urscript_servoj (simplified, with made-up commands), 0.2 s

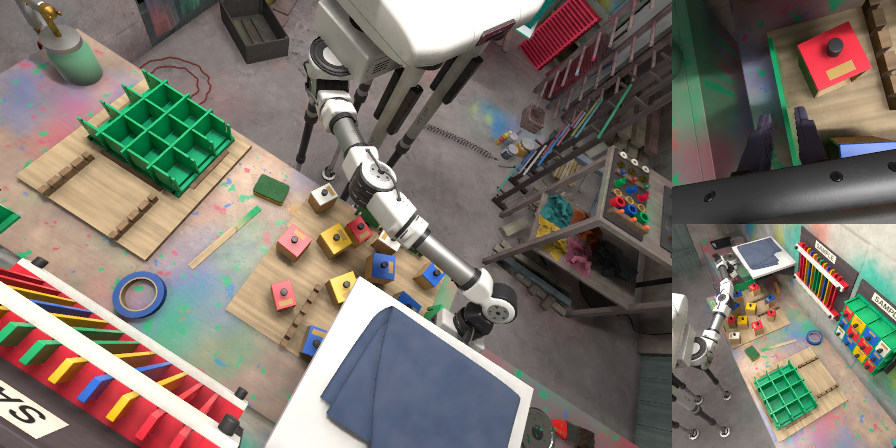R joints -63 102 -98 40 -106 89 80, 433 730 1007, 47 19 -86, 37 -93 0, 23. Torso joints 615. Base. Camera 748 466 1753, -38 -16 -91, -78 59 22
servoj([-1.0946, 1.7813, -1.7160, 0.6982, -1.8527, 1.5450, 1.3924])
rq_move(201)
set_torso([0.615])
set_base([0.000, 0.000, 0.0000])

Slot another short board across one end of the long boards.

servoj([-1.0897, 1.7700, -1.7153, 0.7098, -1.8523, 1.5363, 1.4049])
set_base([0.000, 0.000, 0.0002])
